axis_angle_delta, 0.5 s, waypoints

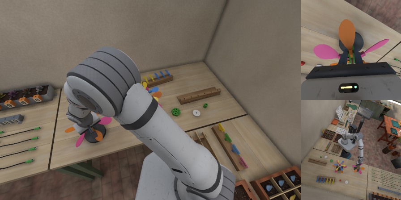R 231 538 128, 11 17 -98, -83 56 1, 20. Base. Head 11 53. Camera -4 165 801, 59 12 -80, 20 -98 0

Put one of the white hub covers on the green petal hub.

position: 1.9 0.3 7.9; rotation: 0.15 -0.10 -0.98 2.4; gripper: 5.9
base: 0.0 0.0 0.0
